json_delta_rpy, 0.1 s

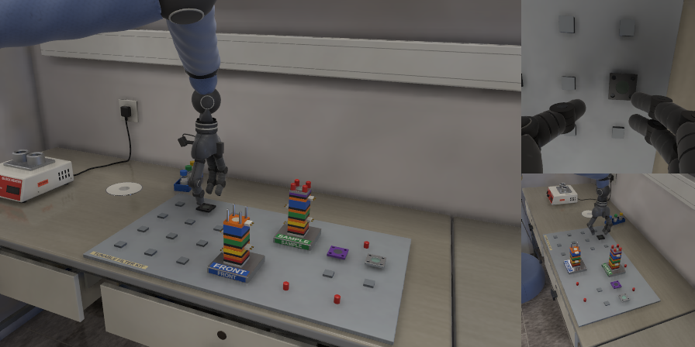R 745 -313 80, -1 0 -100, 92 40 -1, 55, tips 0 -40 177, 15 38 178, -15 38 178. Base. Camera 77 -1228 552, 65 68 -34, 73 -68 2

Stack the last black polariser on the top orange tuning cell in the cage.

{"arm": {"position": {"x": 3.9, "y": 6.4, "z": -2.5}}}
